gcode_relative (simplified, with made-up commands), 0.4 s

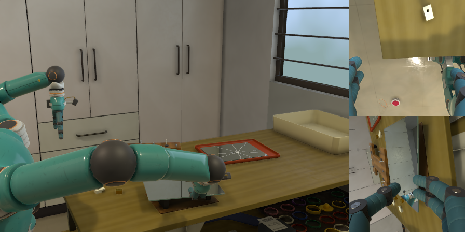R 627 -141 127, 15 82 -56, -8 -55 -83, 18, tips 0 -18 145, 12 17 147, -12 16 147. L 270 450 171, -1 0 -100, 0 -100 0, 126, tips 0 75 145, 12 -74 147, -12 -74 147. Base. Camera 186 -1162 640, 33 91 -26, 94 -35 0

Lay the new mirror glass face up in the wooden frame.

T1 G91 G1 X-0.9 Y15.7 Z-30.9 A6.5 B-1.5 C-0.5 S17.6
